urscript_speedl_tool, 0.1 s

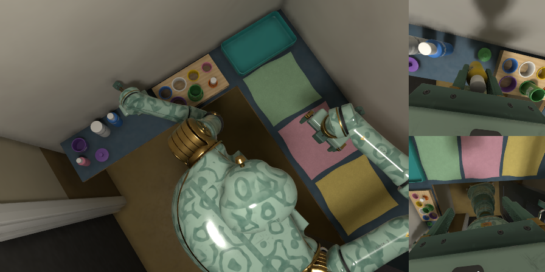R 357 1060 174, 0 100 0, 68 0 -73, 110. L -254 1330 333, -12 98 17, 84 0 54, 37. Base. Camera 1472, 1 99 16, 100 -1 0

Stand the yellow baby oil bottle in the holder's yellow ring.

speedl(in_tool([0.000, 0.000, 0.000, 0.00, 0.00, 0.00]), a=5) # right
rq_move(0) # right
speedl(in_tool([0.052, 0.204, 0.012, 0.00, 0.00, 0.00]), a=5) # left
rq_move(192) # left
set_base([0.000, 0.000, 0.00])
